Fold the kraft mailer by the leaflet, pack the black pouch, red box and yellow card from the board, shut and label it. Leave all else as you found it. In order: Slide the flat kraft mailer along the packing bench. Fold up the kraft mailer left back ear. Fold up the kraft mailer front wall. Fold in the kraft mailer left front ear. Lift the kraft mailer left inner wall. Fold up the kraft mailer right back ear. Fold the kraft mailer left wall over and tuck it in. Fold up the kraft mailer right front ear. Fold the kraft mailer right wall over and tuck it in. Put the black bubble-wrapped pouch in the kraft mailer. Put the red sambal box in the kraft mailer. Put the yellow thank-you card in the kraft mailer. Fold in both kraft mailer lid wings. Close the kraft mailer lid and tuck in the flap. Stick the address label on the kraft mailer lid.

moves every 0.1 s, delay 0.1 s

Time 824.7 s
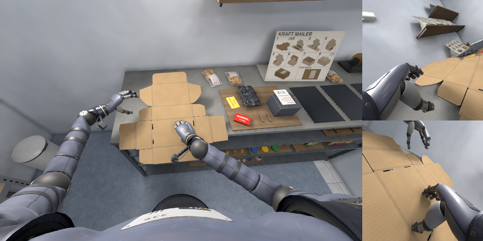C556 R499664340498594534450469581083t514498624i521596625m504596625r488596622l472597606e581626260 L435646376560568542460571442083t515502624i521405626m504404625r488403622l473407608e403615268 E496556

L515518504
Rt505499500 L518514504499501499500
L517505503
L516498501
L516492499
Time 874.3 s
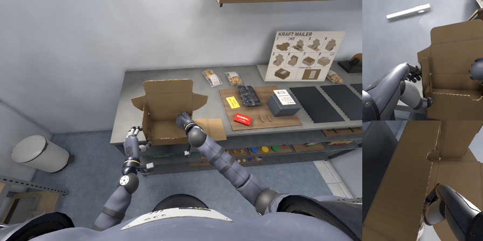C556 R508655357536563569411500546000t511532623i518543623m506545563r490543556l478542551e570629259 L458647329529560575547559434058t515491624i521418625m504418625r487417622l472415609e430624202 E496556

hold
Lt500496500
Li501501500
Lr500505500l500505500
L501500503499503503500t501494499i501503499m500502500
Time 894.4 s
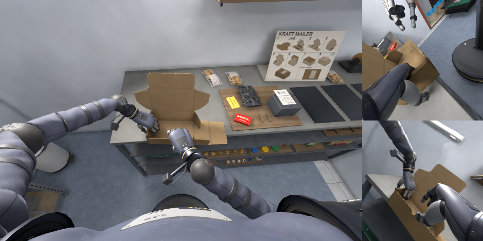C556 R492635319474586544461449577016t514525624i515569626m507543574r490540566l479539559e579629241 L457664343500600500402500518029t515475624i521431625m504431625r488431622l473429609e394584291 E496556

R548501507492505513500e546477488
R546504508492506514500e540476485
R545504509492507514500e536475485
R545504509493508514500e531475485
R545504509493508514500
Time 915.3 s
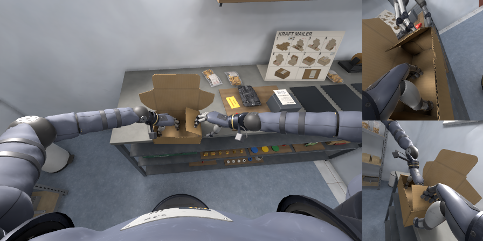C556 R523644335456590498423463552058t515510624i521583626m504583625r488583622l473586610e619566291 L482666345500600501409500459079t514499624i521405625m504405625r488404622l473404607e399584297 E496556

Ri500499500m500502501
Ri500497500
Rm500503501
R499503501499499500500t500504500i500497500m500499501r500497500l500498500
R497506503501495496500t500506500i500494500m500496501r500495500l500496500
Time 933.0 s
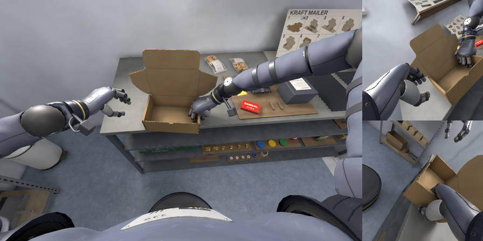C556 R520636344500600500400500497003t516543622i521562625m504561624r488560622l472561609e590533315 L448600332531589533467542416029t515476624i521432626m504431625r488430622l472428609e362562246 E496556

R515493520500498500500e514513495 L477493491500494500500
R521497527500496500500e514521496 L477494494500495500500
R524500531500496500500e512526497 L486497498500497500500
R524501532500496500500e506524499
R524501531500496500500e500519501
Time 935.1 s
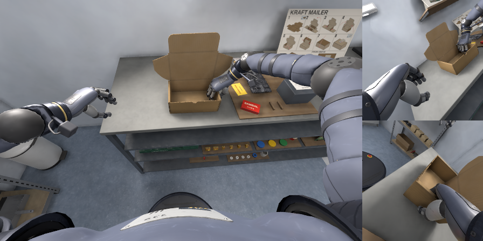C556 R544636376500600500401500483007t515541623i521563625m504562624r487560622l472562609e589555317 L437597329528589535475542413029t515476624i521432626m504431625r488430622l472428609e360552236 E496556

Rt500498500i500504500m501504500r500504500l500505500
Rt500497500m500504500r500504500
Rm500501500
Rt500492501i500499500r500503500l500502500
Rt500492501i500498500m500499501
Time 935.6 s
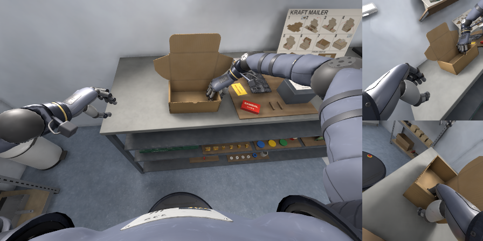C556 R544636376500600500401500483014t515538623i521567625m504566624r487565622l472567609e590555317 L437597329528589535475542413029t515476624i521432626m504431625r488430622l472428609e360552236 E496556

Rt500493501
Rt500495500
Rt500497500
hold
hold
R500480500
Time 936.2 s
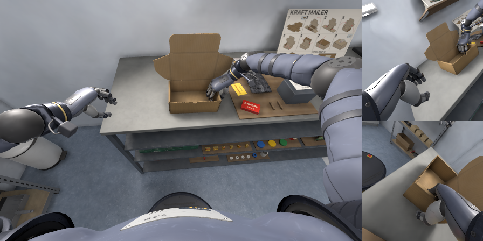C556 R544636376500600500401500483022t515528624i521565625m504565625r487567622l473568609e590555317 L437597329528589535475542413029t515476624i521432626m504431625r488430622l472428609e360552236 E496556

R500461500
R501453500
R502454498
R507456492
R513458486
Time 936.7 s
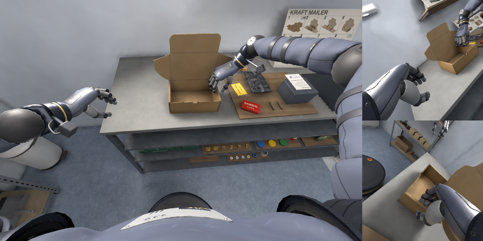C556 R544617375500600500401500483022t515528624i521565625m504565625r487567622l473568609e594544314 L437597329528589535475542413029t515476624i521432626m504431625r488430622l472428609e360552236 E496556

R518461480
R519465478
R512479485
R504494495
hold
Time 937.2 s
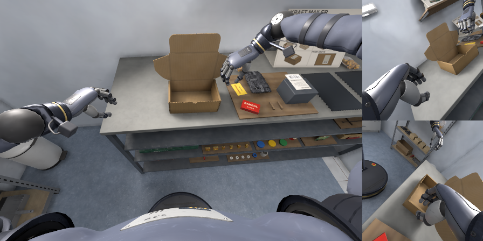C556 R552598366500600501401500483022t515528624i521565625m504565625r487567622l473568609e606533305 L437596329528589535475542413029t515476624i521432626m504431625r488430622l472428609e360552236 E496556

hold
hold
R499500499500500501500
R494501498501500503500
R488504498501499505500
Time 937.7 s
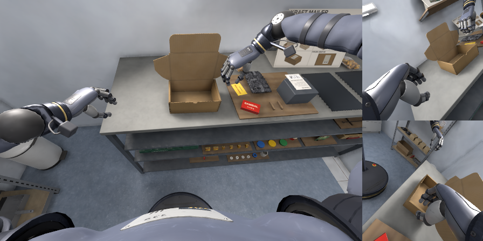C556 R552599366500600500401500483022t515528624i521565625m504565625r487567622l473568609e606533305 L437596329528589535475542413029t515476624i521432626m504431625r488430622l472428609e360552236 E496556

R481505498501499508500
R475505496501500511500
R472505494501501513500
R468503494502501516500
R466501494502502518500
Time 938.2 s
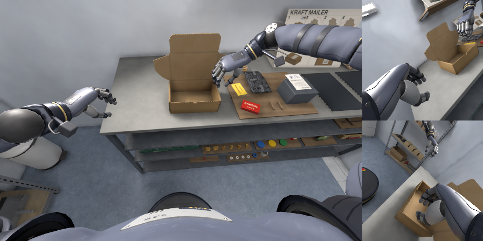C556 R538601364480598502403481483022t515528624i521565625m504565625r487567622l473568609e608540305 L437597329528589535475542413029t515476624i521432626m504431625r488430622l472428609e360552236 E496556

R465499493501504519500e507526497
R465495493501506521500e510529494
R468491494501508522500e509530492
R472487496501511522500e511531488
R478484497500513521500e511531486
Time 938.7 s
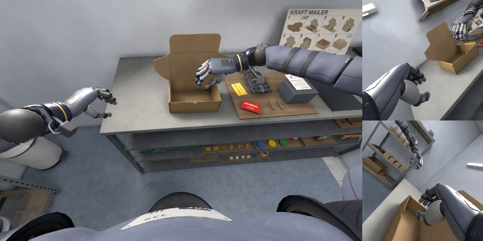C556 R519599361449586507414450490022t515528624i521565625m504565625r487567622l473568609e611552303 L437597329528589535475542413029t515476624i521432626m504431625r488430622l472428609e360552236 E496556

R484483499500514520500e511530484
R492482501499516519500e511531481
R499482502497518518500
R506483503496519516500
R513486503495519513500
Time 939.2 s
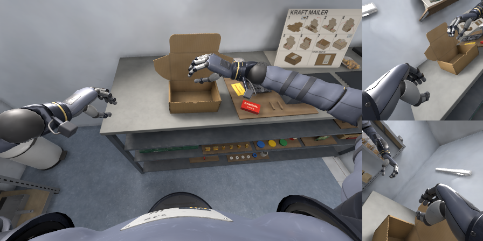C556 R512588362426563525439422513022t515528624i521565625m504565625r487567622l473568609e617568293 L437597329528589535475542413029t515476624i521432626m504431625r488430622l472428609e360552236 E496556

R518489502494519510500
R522493501493519507500
R525497499492518505500
R526500495491517503500
R525503492490515500500
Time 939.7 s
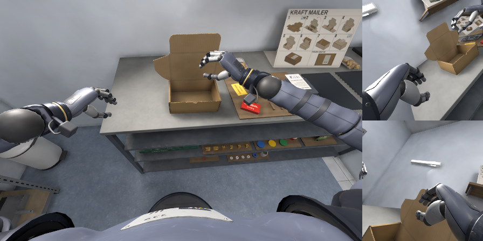C556 R522583363429554544462417541022t515528624i521565625m504565625r487567622l473568609e623578279 L437597329528589535475542413029t515476624i521432626m504431625r488430622l472428609e360552236 E496556

R524506489490514498500e510504473
R522507486490512496500e508504474
R520509482490509494500e508500476
R517510480490508493500e508496479
R514511479490506493500e507495481
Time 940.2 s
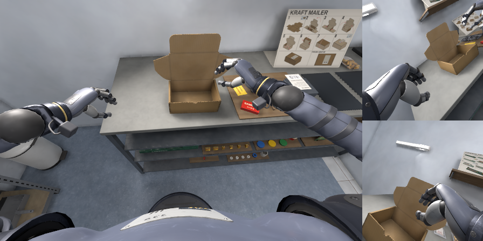C556 R536587357444567549472429564022t515528624i521565625m504565625r487567622l473568609e629579264 L437597329528589535475542413029t515476624i521432626m504431625r488430622l472428609e360552236 E496556

R512510479491504493500e506493484
R510510479491503492500e506492486
R508509479492502492500e505492488
R506508480493501493500e504493490
R505507482493501493500e503494493
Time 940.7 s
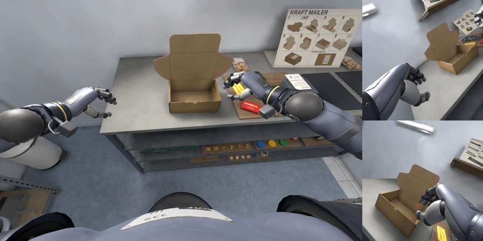C556 R543593345458581540469445578022t515528624i521565625m504565625r487567622l473568609e632576255 L437596329528589535475542413029t515476624i521432626m504431625r488430622l472428609e360552236 E496556

R504506484494500494500e503494493
R503505487496499495500e502494495
R502504490497500496500e502496497
R501502494498500498500e501498498
R500501497
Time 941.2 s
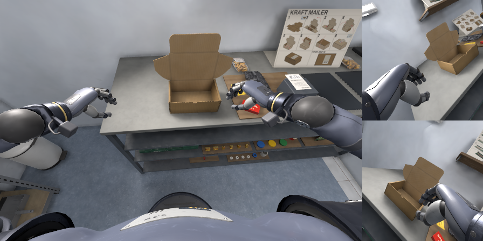C556 R545596336467589532464456583022t515528624i521565625m504565625r487567622l473568609e633573251 L437597329528589535475542413029t515476624i521432626m504431625r488430622l472428609e360552236 E496556

hold
hold
hold
B499500497
B495500489
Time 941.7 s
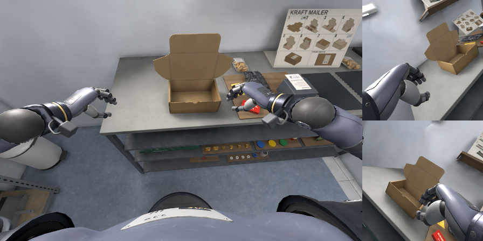C556 R545597335467589532464457583022t515528624i521565625m504565625r487567622l473568609e634573251 L437597329528589535475542413029t515476624i521432626m504431625r488430622l472428609e360552235 E496556

B490500476
R502499498500500500500 B486500464
B481501453
L501499500 B477501444
B474501437
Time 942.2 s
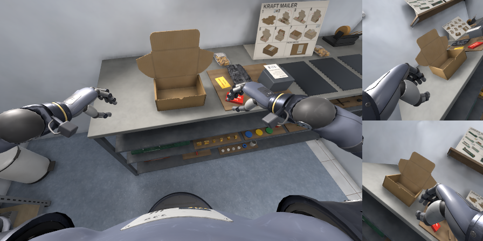C556 R545597335467589531464458583022t515528624i521565625m504565625r487567622l473568609e634572251 L437597329528589535475542413029t515476624i521432626m504431625r488430622l472428609e360553236 E496556

B472502432
R500500499 L501500499 B471502426
R501500499 B470502426
B470502427
B471502429
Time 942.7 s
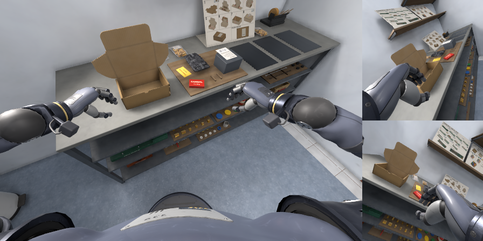C556 R546597335467589531464457583022t515528624i521565625m504565625r487567622l473568609e634572251 L437597329528589535475542413029t515476624i521432626m504431625r488430622l472428609e360553236 E496556

B473502433
R499500500 B476502440
L499500501 B479501449
B483501460
L498500500 B488501470
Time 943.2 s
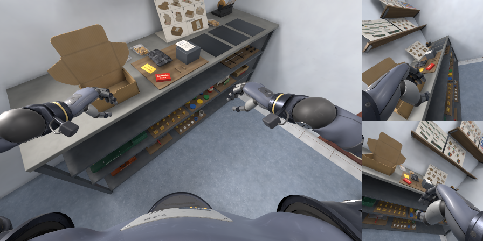C556 R545597335467589531464457583022t515528624i521565625m504565625r487567622l473568609e633572254 L437596330528589535475542413029t515476624i521432626m504431625r488430622l472428609e359553235 E496556

R498500501 B493501481
B499500493
L499501501 B507500498
B517500497
B526500494
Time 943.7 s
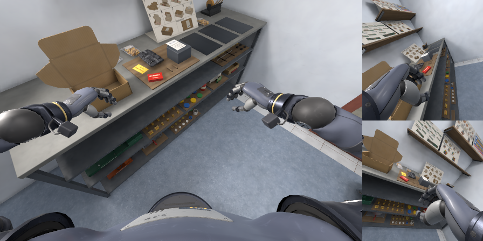C556 R545596335467589532464457583022t515528624i521565625m504565625r487567622l473568609e634573251 L437596329528589535475542413029t515476624i521432626m504431625r488430622l472428609e360553236 E496556

B536500491
R500501503 B544500490
B551500490
B557499489
B562499489
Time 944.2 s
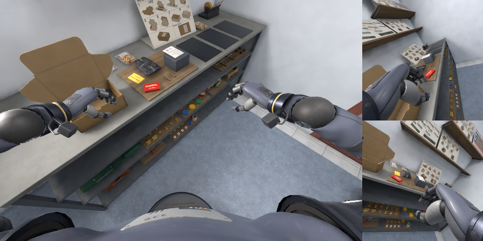C556 R545596336467589532464457583022t515528624i521565625m504565625r487567622l473568609e634573249 L437596329528589535475542413029t515476624i521432626m504431625r488430622l472428609e360552232 E496556

B566499491
B567499491
B567499490
B566499491
B563499492
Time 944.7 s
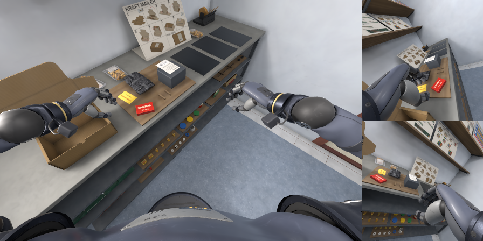C556 R545597335467589531464457583022t515528624i521565625m504565625r487567622l473568609e634573248 L437597329528589535475542413029t515476624i521432626m504431625r488430622l472428609e360552231 E496556

B557500493
B551500494
B545500494
B537500494
B527500496
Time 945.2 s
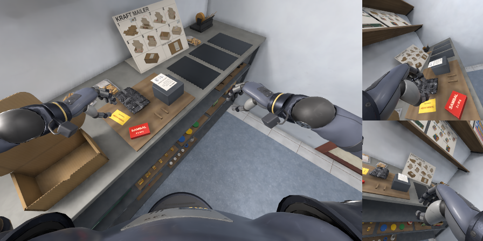C556 R545597335467589531464458583022t515528624i521565625m504565625r487567622l473568609e634573249 L437597329528589535475542413029t515476624i521432626m504431625r488430622l472428609e360552233 E496556

B517500497
hold
B500500506
B497500517
B496500529
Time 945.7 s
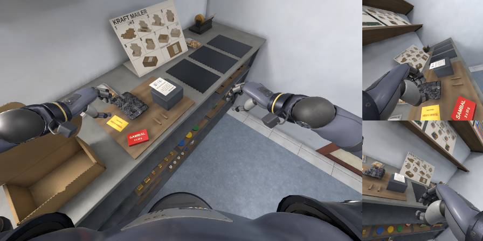C556 R545596335467589531464457583022t515528624i521565625m504565625r487567622l473568609e634573251 L437596329528589535475542413029t515476624i521432626m504431625r488430622l472428609e360552237 E496556

B494500539
L498500500 B493499548
R499500499 B491499556
R499499499 B490499563
B489499569
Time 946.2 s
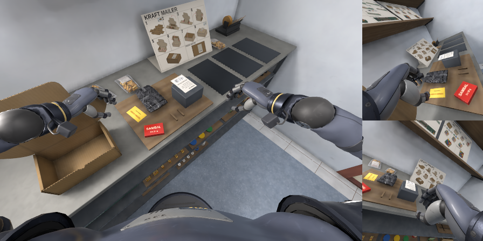C556 R545597335467589531464457583022t515528624i521565625m504565625r487567622l473568609e634573248 L437596329528589535475542413029t515476624i521432626m504431625r488430622l472428609e360552239 E496556

R499500500 B488499574
B488499576
L499500499 B488499578
B488499577
B488499575
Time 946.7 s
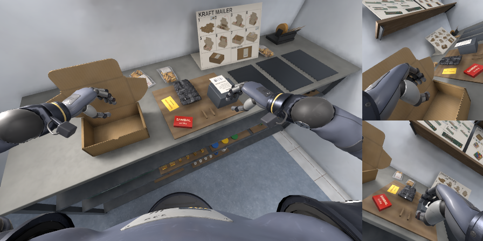C556 R545597335467589531464457583022t515528624i521565625m504565625r487567622l473568609e634574248 L436597329528589535475542413029t515476624i521432626m504431625r488430622l472428609e360552240 E496556

B489499570
B490499565
L501500500 B491499558
B492499550
R501500500 B493499540
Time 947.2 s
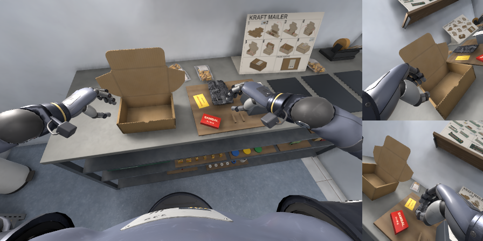C556 R545597335467589531464457583022t515528624i521565625m504565625r487567622l473568609e634574249 L437597329528589535475542413029t515476624i521432626m504431625r488430622l472428609e360552238 E496556

B495499530
R501500500 L502500501 B497500519
hold
R502501500
R501500500
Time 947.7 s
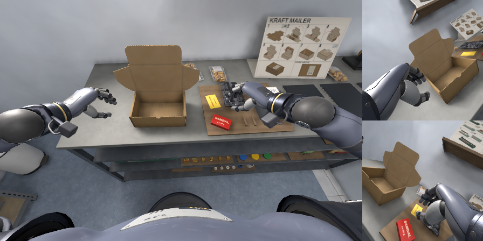C556 R545596335467589531464457583022t515528624i521565625m504565625r487567622l473568609e633573251 L437597329528589535475542413029t515476624i521432626m504431625r488430622l472428609e360552235 E496556

hold
hold
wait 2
E499499
E486493
E466483
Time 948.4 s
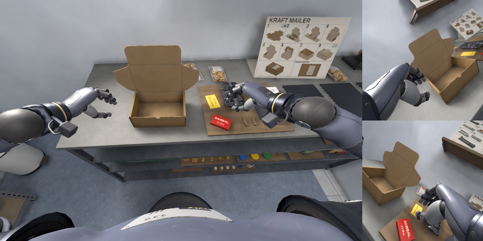C556 R545596335467589531464457583022t515528624i521565625m504565625r487567622l473568609e634573251 L437597329528589535475542413029t515476624i521432626m504431625r488430622l472428609e360552235 E496556

E451476
E455478
hold
hold
hold
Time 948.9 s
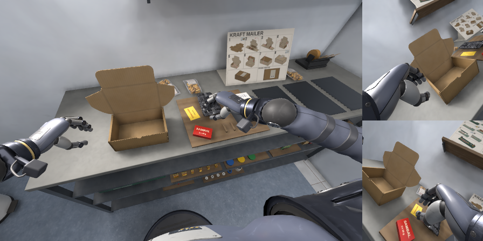C550 R524598341462589524448457574022t515528624i521565625m504565625r487567622l473568609e627575276 L419598314521589540492542410029t515476624i521432626m504431625r488430622l472428609e362554207 E485551

hold
hold
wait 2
R502504511500493497500t500491500i500509500m500509500r500509500l500509500
R504507523500486494500t500482500i500518500m500516500r501512500l500517500
R506508529500484493500t500476500i500524500m500521501r501518501l499522499
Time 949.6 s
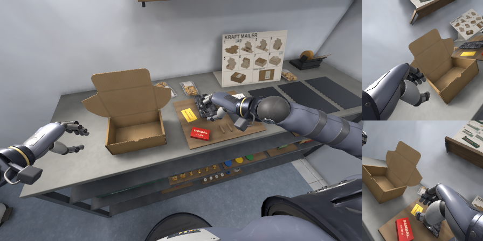C550 R524600346463591520438460567039t515520624i521574626m504574625r487574622l472577609e627571281 L418598313520589540494542410029t515476624i521432626m504431625r488430622l472428609e363554205 E484550

R506508529500484493500t500475501i500525500m500524501r500524500l500522496
R505507527501484493500t500477499i500519499m500527499r500523499l500520492
R505507526501483493500t500477493i500524492m500525494r500527493l501517490
R504508526500483493500t500480491i500519492m500521492l500517488
R504508526500484493500t498486492i500514492m500513493r500513495
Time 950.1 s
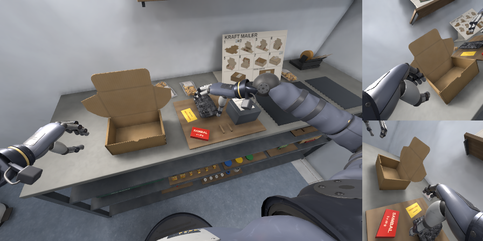C550 R526604359470595511417469547096t515485621i521609622m504610622r488609619l473606601e620577290 L418598313520589540494542409029t515476624i521432626m504431625r488430622l472428609e362554205 E484550

R504508526501484492500t500493496r500508496
R504508526501483492500
R504508526501483493500i500501500
R504508526501484493500l499502498
R504508526500484493500
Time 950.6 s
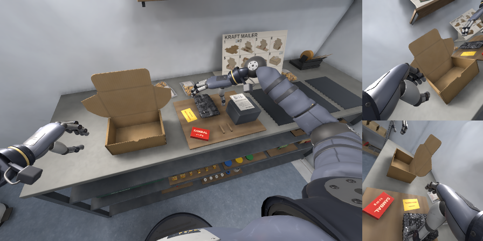C550 R529609373481598503403481518096t515475616i521619616m504620617r488620614l473614595e606584305 L418598313520589540494542409029t515476624i521432626m504431625r488430622l472428609e363554205 E484550

R504508526500484492500
R504508526501484492500
R504508526501484493500
R505508526501484493500
R504508524501485493500
